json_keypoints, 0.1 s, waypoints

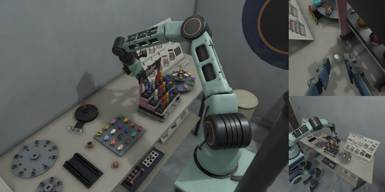R 552 -264 106, -12 -43 -90, -97 26 0, 33. Base. Camera -22 472 796, 46 -60 -65, -79 -61 0
{"arm": {"points": [566.0, -212.1, 213.3, 577.5, -270.4, 105.7, 526.3, -256.7, 105.8]}, "base": [0.0, 0.0, 0.000]}

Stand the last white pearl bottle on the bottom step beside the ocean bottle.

{"arm": {"points": [564.3, -217.8, 200.3, 575.9, -276.0, 92.7, 524.6, -262.3, 92.9]}, "base": [0.0, -0.5, 0.000]}
